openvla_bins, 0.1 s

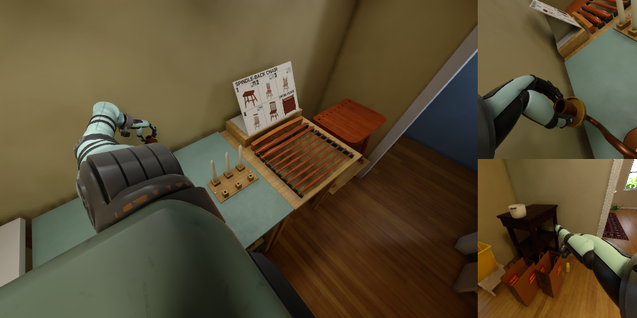R 648 656 35, 57 5 82, 65 58 -49, 0, tips 54 81 67, 19 68 88, 4 70 94. L -408 -96 842, 0 66 76, -58 61 -54, 34, tips 13 -16 105, 20 -62 105, 5 -62 105. Base. Head 54 50. Camera 786, 0 -64 -77

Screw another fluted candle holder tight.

128 128 128 128 128 128 0 128 128 128 128 128 128 128 128 128 128 127 128 128 104 102 109 128 128 128 128 128 128 128 128 128 128 128 128 128 128
